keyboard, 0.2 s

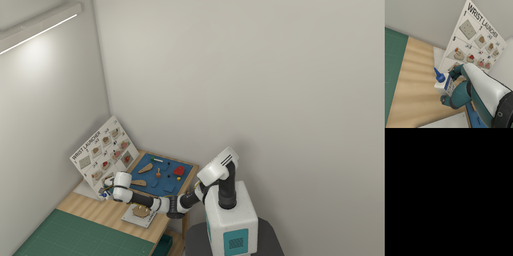R -403 1357 1258, -7 100 5, -62 -8 78, 39, tips 15 18 124, 24 72 125, 6 72 126, -10 43 56, -22 42 51. Base. Camera 1450, 0 59 80, 100 -1 0

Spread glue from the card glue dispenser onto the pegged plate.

> a17 s4 k3 e10 j10 x15
